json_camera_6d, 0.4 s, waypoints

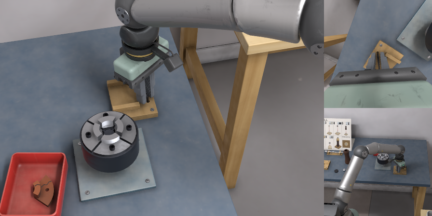R -35 -29 983, 4 66 75, -64 59 -49, 13. Camera 768, 1 -64 -77
{"arm": {"position": [-0.035, -0.029, 0.983], "rotation": [0.764, 0.464, -0.448, -0.644, 0.587, -0.491], "gripper": 0.013}}

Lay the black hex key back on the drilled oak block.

{"arm": {"position": [-0.040, -0.033, 0.983], "rotation": [0.772, 0.457, -0.442, -0.636, 0.546, -0.545], "gripper": 0.012}}
